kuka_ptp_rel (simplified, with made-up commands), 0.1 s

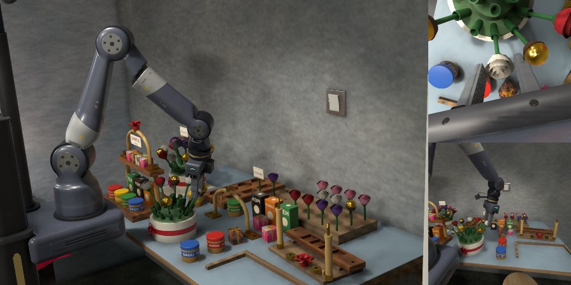R joints 37 31 103 14 55 7, 371 -178 986, 2 24 -97, 80 57 16, 39. Torso joints 575. Base. Camera -514 -1550 1557, 56 79 -25, 81 -59 -7

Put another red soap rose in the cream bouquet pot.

PTP_REL {A1 -0.22, A2 -0.60, A3 -2.28, A4 -0.82, A5 2.30, A6 -0.37}
GRIP(44.3)
